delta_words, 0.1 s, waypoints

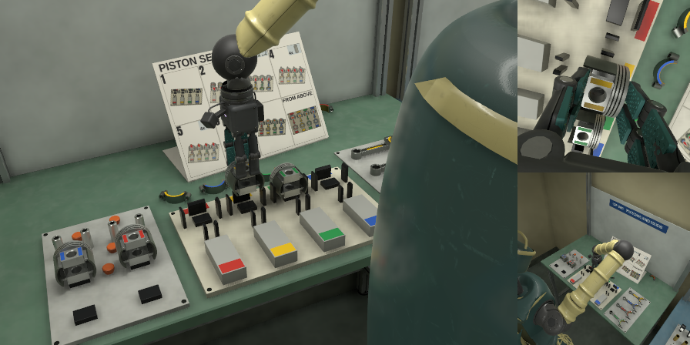R -63 557 947, 0 100 0, -38 0 92, 45. Base. Camera 675, -3 52 85, 100 5 0

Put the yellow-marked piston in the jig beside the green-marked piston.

R down 13 near 1 cw 1 close 10 B500500500
